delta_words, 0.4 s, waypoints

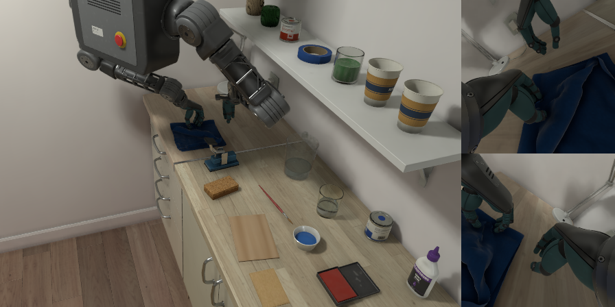R 37 897 1545, 1 100 0, -19 0 98, 20, tips 15 29 124, 21 64 125, 4 65 125, -13 65 121. L -106 941 1547, 1 100 -1, -75 0 -66, 29, tips 15 -25 124, 21 -69 125, 4 -69 125, -13 -69 121. Base. Camera 958, 3 57 82, 100 -6 0

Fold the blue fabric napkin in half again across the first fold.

R right 0 tipaway 0 close 1t500500500i500500500m500499500r500500500 L left 3 down 1 near 3 tipaway 0 close 17t501488498i500507499m500504499r500506500 B500500500
